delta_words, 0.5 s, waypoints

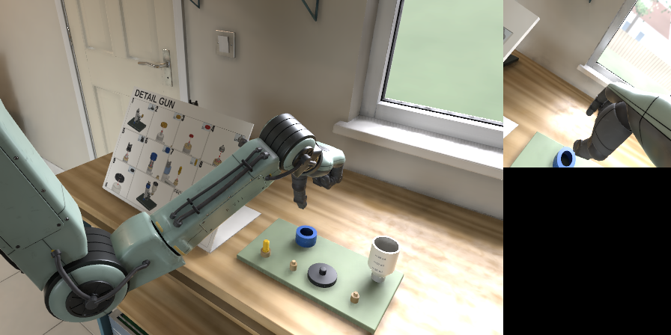R 141 430 673, 9 97 24, 61 -25 75, 38, tips 19 17 148, 20 95 150, 8 52 89, -13 49 80. Camera 565, 1 49 87, 100 -2 0

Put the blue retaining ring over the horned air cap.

R left 6 down 50 near 23 tipnear 12 cw 2 tipleft 5 open 1t500500500i500499500m500500500r500500500
